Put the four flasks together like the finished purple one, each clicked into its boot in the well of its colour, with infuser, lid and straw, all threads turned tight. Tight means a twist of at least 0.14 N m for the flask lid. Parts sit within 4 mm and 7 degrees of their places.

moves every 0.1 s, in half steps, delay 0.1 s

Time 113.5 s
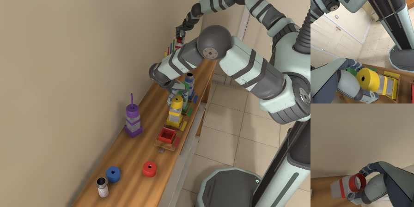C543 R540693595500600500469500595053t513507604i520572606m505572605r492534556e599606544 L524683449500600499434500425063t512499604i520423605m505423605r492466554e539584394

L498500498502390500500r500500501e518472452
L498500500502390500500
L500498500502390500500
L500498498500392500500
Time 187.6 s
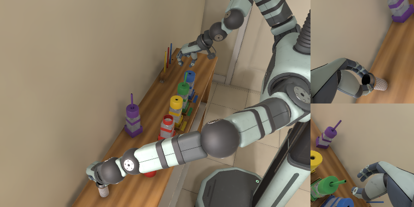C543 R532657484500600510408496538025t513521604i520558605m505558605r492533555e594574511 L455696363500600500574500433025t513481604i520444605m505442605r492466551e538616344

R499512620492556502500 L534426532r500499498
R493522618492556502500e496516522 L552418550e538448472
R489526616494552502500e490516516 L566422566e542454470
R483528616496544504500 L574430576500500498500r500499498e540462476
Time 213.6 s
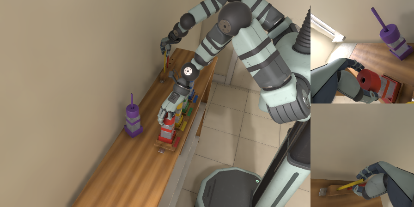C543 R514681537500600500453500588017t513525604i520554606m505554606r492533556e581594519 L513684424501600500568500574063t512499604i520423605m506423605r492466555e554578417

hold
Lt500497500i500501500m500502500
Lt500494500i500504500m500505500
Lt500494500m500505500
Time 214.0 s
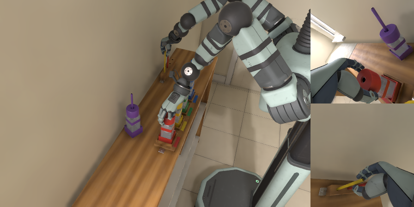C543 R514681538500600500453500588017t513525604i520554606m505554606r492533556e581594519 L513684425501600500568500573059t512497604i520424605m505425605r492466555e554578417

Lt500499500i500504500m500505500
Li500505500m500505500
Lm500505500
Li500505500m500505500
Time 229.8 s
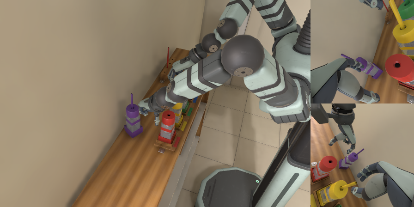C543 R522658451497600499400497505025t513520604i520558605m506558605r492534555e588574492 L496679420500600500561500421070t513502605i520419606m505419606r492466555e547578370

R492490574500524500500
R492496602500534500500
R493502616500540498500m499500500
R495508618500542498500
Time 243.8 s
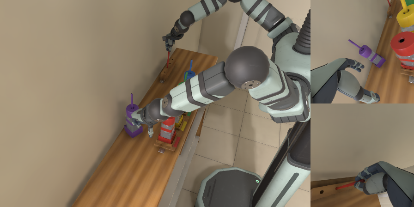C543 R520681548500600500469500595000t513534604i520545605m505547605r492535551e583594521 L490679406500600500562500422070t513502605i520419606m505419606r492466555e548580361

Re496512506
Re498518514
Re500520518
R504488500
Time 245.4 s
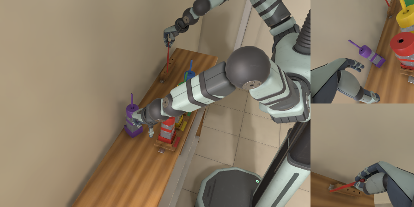C543 R516658516498600502425498566000t513534604i520545605m505547605r492535551e593579517 L490679405500600500562500422070t513502605i520419606m505419606r492466555e548580361

R493466386500442502500e506486490
R495468388500446502500e502488484
R495466386500448502500
R495468386500454502500
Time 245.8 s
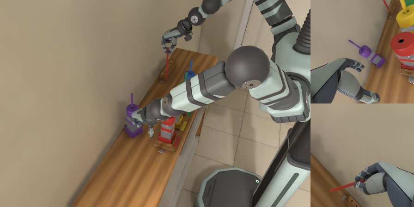C543 R514651491496600501404496529000t513534604i520545605m505547605r492535551e594576513 L490679406500600500562500422070t513502605i520419606m505419606r492466555e548580361

R495466388500460502500
R495466390498466500500
R493464388498470500500
R493464390498476500500
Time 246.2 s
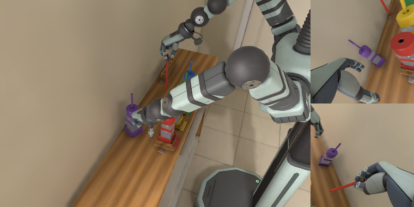C543 R512643466496600500400496501000t513534604i520545605m505547605r492535551e592573503 L490679406500600500562500422070t513502605i520419606m505419606r492466555e548580361

R493462388500482500500
R493464390500488502500e480502424
R493466392500492502500e478512424
R494474410498494500500e482514430
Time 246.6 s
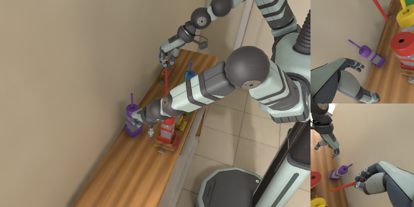C543 R509635442495600499401495488000t513534604i520545605m505547605r492535551e588573486 L490679405500600500562500422070t513502605i520419606m505419606r492466555e548580362

R496482434e488512442
R500490464
hold
R504498502
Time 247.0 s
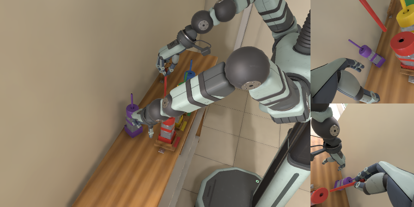C543 R508632429495600499401495486000t513534604i520545605m505547605r492535551e587574478 L490679405500600500562500422070t513502605i520419606m505419606r492466555e548580362

hold
hold
hold
R502498500e488512504
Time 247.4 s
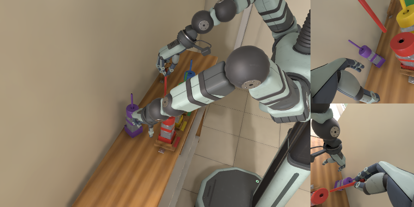C543 R508632429495600498401495486000t513534604i520545605m505547605r492535551e587574478 L490679406500600500562500422070t513502605i520419606m505419606r492466555e548580362

Re480518508
R510506500502500502500
R522522494504500504500
R528530488506500504500e494508494
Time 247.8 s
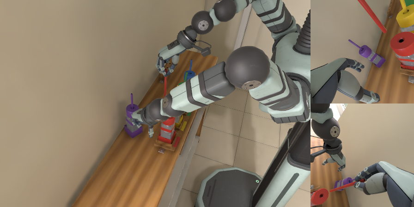C543 R509634429494600499401494486000t513534604i520545605m505547605r492535551e585576480 L490679406500600500562500422070t513502605i520419606m505419606r492466555e548580362

R528528486506500502500
R520522488
R510516496
R504512502
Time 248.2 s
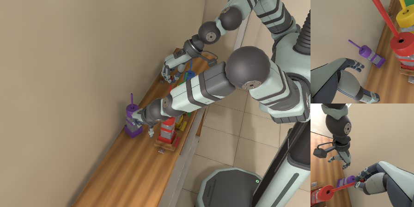C543 R513639426493600503401493486000t513534604i520545605m505547605r492535551e584577479 L490679405500600500562500422070t513502605i520419606m505419606r492466555e548580362

R504508504
R504504502
R504504500
R504506500
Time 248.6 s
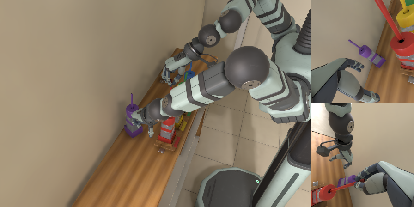C543 R513641426493600503401493486000t513534604i520545605m505547605r492535551e584578479 L490679406500600500562500422070t513502605i520419606m505419606r492466555e548580362

R504506502
R502508502
R502512502500500502500
R504512502
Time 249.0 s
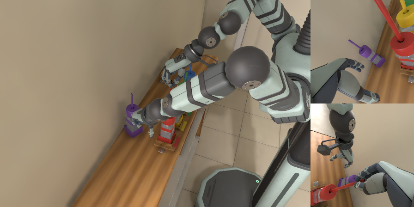C543 R513643426493600503401493486000t513534604i520545605m505547605r492535551e583579479 L490679406500600500562500422070t513502605i520419606m505419606r492466555e548580362

hold
hold
hold
R504518502
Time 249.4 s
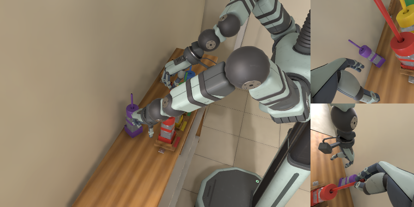C543 R513644426492600503401493486000t513534604i520545605m505547605r492535551e583579479 L490679406500600500562500422070t513502605i520419606m505419606r492466555e548580362

R504540502
R504558502
R502564502
R504560500
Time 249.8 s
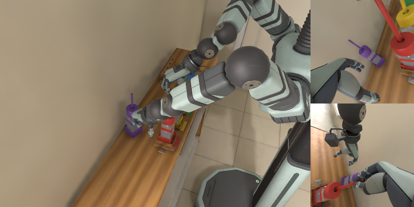C543 R513656426492600503401493486000t513534604i520545605m505547605r492535551e579583479 L490679406500600500562500422070t513502605i520419606m505419606r492466555e548580362

R504552500
R504538502500500500500
R504526502
R504512502
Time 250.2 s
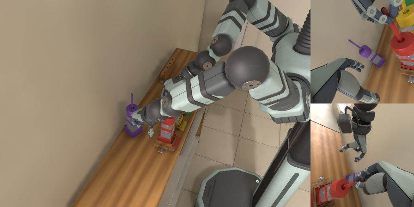C543 R513665426493600503401493486000t513534604i520545605m505547605r492535551e576587478 L490679406500600500562500422070t513502605i520419606m505419606r492466555e548580362

hold
hold
hold
Rt500503499i499499500m500499499
R502500502t500497500i500504500m500504500r500500501
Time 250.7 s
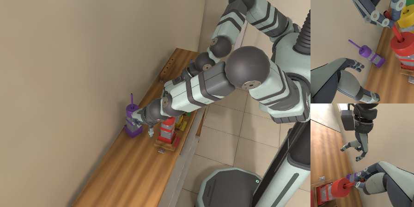C543 R513665426493600503401493486000t513534604i520545605m505547605r492535551e576587478 L490679406500600500562500422070t513502605i520419606m505419606r492466555e548580362

Rt500490500i501510500m500509500r500499503
R504502500t500488500i501511500m500509500r500499504
R504502500i500510500m500508500
Ri499505500m500504500
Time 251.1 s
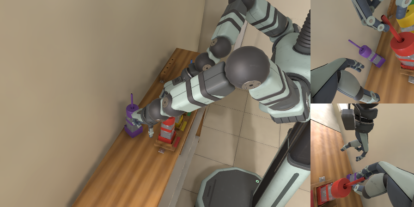C543 R513666426493600503401493486021t513523604i521556605m505557605r492534555e576588478 L490679406500600500562500422070t513502605i520419606m505419606r492466555e548580362

R502500502m500501500
R502498502i499500500
R504486502
R504470500
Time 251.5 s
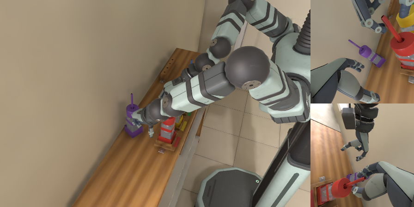C543 R513665426493600503401493486024t513522604i520558605m505558605r492534556e576587478 L490679406500600500562500422070t513502605i520419606m505419606r492466555e548580362

R504462500
R504462504e506490510
R512470522500498498500
R520476544500494498500
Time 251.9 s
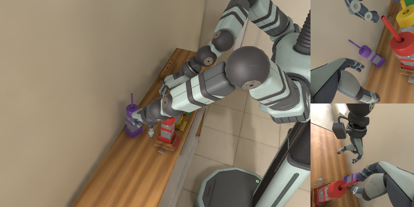C543 R514658428493600503401494486024t513521604i519558605m505558605r492534556e578584481 L490679405500600500562500422070t513502605i520419606m505419606r492466555e548580362

R532478576498490498500
R544482602498484498500
R551486616498480496500
R551490618500476494500
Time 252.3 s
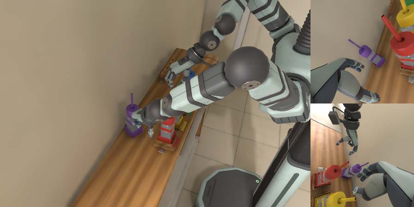C543 R522654448495600501403495475024t513521604i519558605m505558605r492534556e586579505 L490679406500600500562500422070t513502605i520419606m505419606r492466555e548580362

R547496608500470492500e555520626
R540498594500466492500e553530612
R532504574500476494500
R524506552500488496500
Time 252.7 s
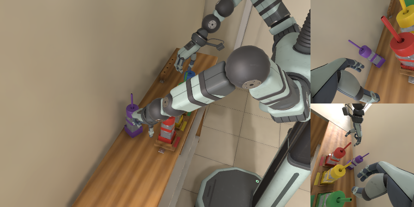C543 R531655468499600500411499455024t513521604i519558605m505558605r492534556e597583528 L490678406500600500562500422070t513502605i520419606m505419606r492466555e548580361

R516504528
R506500508500498500500
R502498500
hold
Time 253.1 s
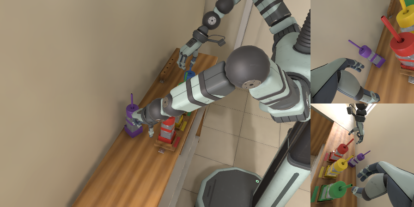C543 R533655472500600500412500453024t513521604i519558605m505558605r492534556e600585531 L490679406500600500562500422070t513502605i520419606m505419606r492466555e548580361

hold
hold
R502512502
R502524502t500504500i500498500m500498500r500500499
R502528500t500501500i500499500m500499500r500501500
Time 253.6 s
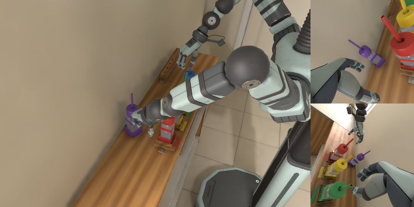C543 R533657472500600500412500453024t513522604i519558605m505558605r492534556e599586531 L490679406500600500562500422070t513502605i520419606m505419606r492466555e548580361

R502526500t500501500r500501500
R504528500t500503500i500498500m500498500r500500499
R504528502t499500500i501500500m501500500r500499500
R502522502t500503500i500498500m500498500r500500499
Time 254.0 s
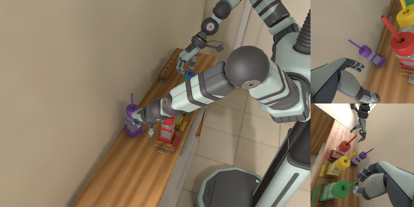C543 R533663472500600500412500453019t513524604i520556605m505556605r492534555e597588532 L490679406500600500562500422070t513502605i520419606m505419606r492466555e548580361

R502514500t500498500i501500500m500500501r500500501
Ri500500501
Ri500501500m500501500
hold
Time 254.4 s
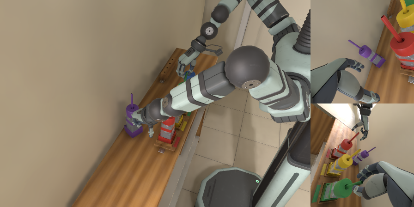C543 R533666472500600500412500453021t513523604i520556606m505556606r492534556e596589532 L490679406500600500562500422070t513502605i520419606m505419606r492466555e548580361

hold
Rt500501500i500498500m500498500
R502500502t500504500i500495500m500495500
Rm500495500
Rt500504500i500495500m500495500
Rt500504500i500495500m500495500
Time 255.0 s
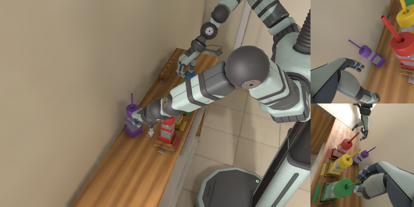C543 R532666472500600500412500453014t513526604i520552605m505552605r492534556e596589532 L490679406500600500562500422070t513502605i520419606m505419606r492466555e548580361

Ri500495500m500495500
Rt500504500i500495500m500494500
Rt500504500i500494500m500494500
Rt500504500i500495500
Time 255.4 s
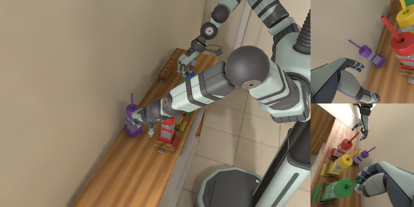C543 R532666472500600500412500453004t513530604i520546606m505545606r492534556e596589532 L490679406500600500562500422070t513502605i520419606m505419606r492466555e548580361

Rt500502499i499498499m500499499
Rt500504498i499498498m500499498r500500498
Rt500506498i499498498m500497498
Rt501508498i500498499m500497499r500500497
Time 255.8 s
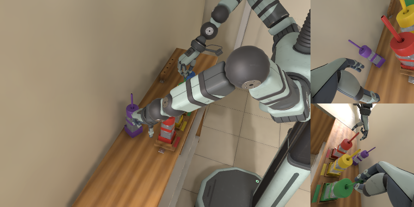C543 R532666472500600500412500453001t512530604i520543606m506543605r492534555e596589532 L490679406500600500562500422070t513502605i520419606m505419606r492466555e548580361

Rt502507499
R504498500
Rr500501498
R502498500
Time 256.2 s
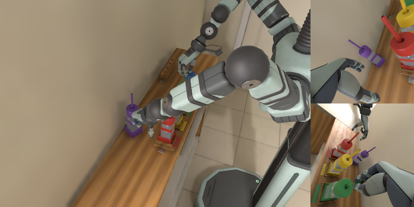C543 R533666472500600500412500453000t512530605i520542605m506543605r492534552e596589532 L490679406500600500562500422070t513502605i520419606m505419606r492466555e548580361

R498496502
R498498502
R498500502
hold
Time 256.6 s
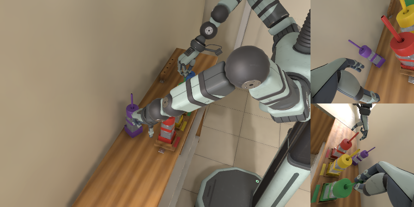C543 R532666472500600500412500453000t512530605i520542605m506543605r492535551e596589532 L490679406500600500562500422070t513502605i520419606m505419606r492466555e548580361

hold
hold
R502500500t501504499m500499500 L522476518t499497500i499502500m500503500
Rt499500500i500501500m500499500 L544452536t499493500i499506500m500507500
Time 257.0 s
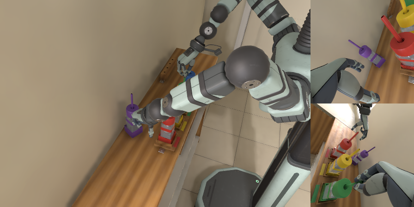C543 R531666472500600500412500453000t512530605i520542605m506543605r492535551e595589532 L491677407500600500562500422068t513501605i520420606m505420606r492466555e549578362

R504502502t500499500m500501500 L562434552500502500500t500490500i500509500m500509500
L572426560t500489500i500510500m500511500
R504502502t501500500i500503501m500502500 L572424560t500489500i500510500m500511500
R502504502t501500500m500503500 L566428558t500490500i500510500m500511500
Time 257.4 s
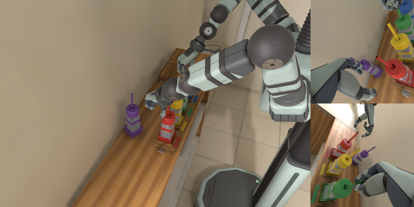C543 R532667472500600500412500453003t511527605i520541605m506544605r492535551e595590532 L505662419500600500561500421044t513489605i520431606m505432606r492466555e562566366

Rt501496500i501510502m500507500 L550450542t500490500i500511500m500506500
R502500500t501493499i500514499m500511500r500499502 L534474526t500497500i500506500m500506500
R500484498t501491499i500515500m500511500r500499503 L516488514t500497500i500504500
R502468498t500491499i500512498m500511500r500499504 Lt500498499i500503499m500502499
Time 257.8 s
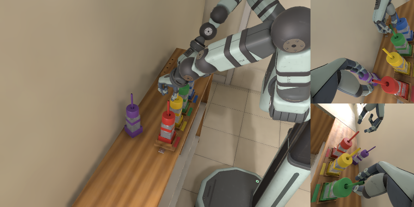C543 R532666472500600500412500453020t512522605i520554606m506554605r492534552e596589532 L513655425500600499561500421028t513482605i520441606m505441606r492466555e570562370

R502460498t500490500i500511499m500510500 Lt500495499i500504499m500502499r500500498
R504460502500502500500t500489500i500510499m500511500e514488500 Lt500498500i500501500r500501500
R510462516500512500500t500489500i500510500m499511500e520488504 Lt500498500i500501500m500502500r500500499
R516468534500522500500t500489500i500511500m499511500e528486508 Lt500498500i500501500r500499499
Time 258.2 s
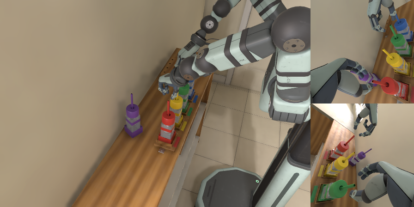C543 R532658474500600500410500456046t512509605i520567605m506567605r492534555e599586532 L513655425500600500561500421022t513478604i520443605m505443605r492467555e570562370

R524478558500540502500t500489500i500511500m500511500e538486514 Lt500501500i500499500m501500500r500500501
R532494578500554502500t500489500i500510500m500510500e542488518 Lr500500501
R540514588500562500500t500494500e538494518
R542532588500564500500e524500514
